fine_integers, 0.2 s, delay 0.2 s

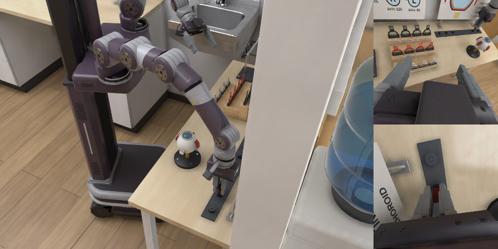R 481 -540 56, -3 -9 -100, -93 36 0, 17. L 383 51 243, 53 -65 -54, -73 -68 11, 94. Base. Camera 455 -1317 1062, -8 73 -68, 99 10 -1
48123,-54002,5620,17374,-25199,861,1725,38273,5107,24343,22356,-8981,11515,9400,0,0,0

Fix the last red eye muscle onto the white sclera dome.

44836,-51127,11163,16852,-24614,3799,1035,38246,5145,24350,22346,-8971,11519,9400,-1,4,1
